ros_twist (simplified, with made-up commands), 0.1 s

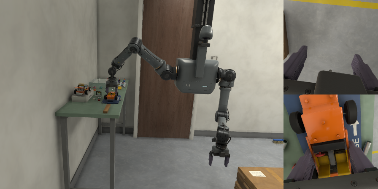R -30 -707 896, 0 0 -100, -6 100 0, 66. L 450 107 582, 0 0 -100, 0 -100 0, 94. Base. Camera 1591 -397 1325, -97 -3 -25, -4 100 5

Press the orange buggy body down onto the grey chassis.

right_twist: {linear: {x: 0.000, y: 0.000, z: 0.010}, angular: {x: 0.00, y: 0.00, z: 0.00}}
right_gripper: {position: 0.081}
left_twist: {linear: {x: 0.000, y: 0.000, z: 0.000}, angular: {x: 0.00, y: 0.00, z: 0.00}}
left_gripper: {position: 0.094}
cmd_vel: {linear: {x: 0.000, y: 0.000}, angular: {z: 0.00}}
